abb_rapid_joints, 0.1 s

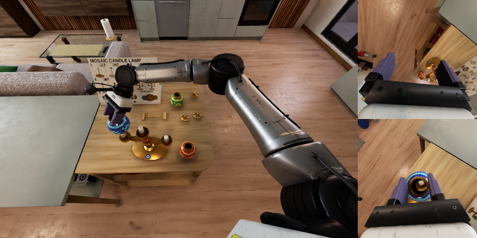R joints 88 30 -94 79 126 -56 121, 607 -48 311, -6 70 -71, 100 8 0, 45. L joints 116 64 -96 119 108 -99 124, 420 310 445, 0 0 -100, 93 -36 0, 94. Torso joints 397. Base. Camera 212 -46 753, 40 -36 -84, -66 -75 0
T_ROB_R: MoveAbsJ [88.3,29.9,-93.9,78.9,126.5,-56.4,121.4], vmax, fine, tool0;
T_ROB_R: g_MoveTo 44.6;
T_ROB_L: MoveAbsJ [115.8,63.9,-96.3,118.7,108.0,-99.3,124.4], vmax, fine, tool0;
T_ROB_L: g_MoveTo 94.0;
Set_torso [396.9];
Set_base [0.0,0.0,0.0];

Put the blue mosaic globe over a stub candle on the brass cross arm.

T_ROB_R: MoveAbsJ [86.6,28.7,-94.1,78.5,125.4,-54.8,121.4], vmax, fine, tool0;
T_ROB_R: g_MoveTo 34.6;
T_ROB_L: MoveAbsJ [115.8,63.9,-96.3,118.7,108.0,-99.2,124.4], vmax, fine, tool0;
Set_base [0.0,0.1,0.0];
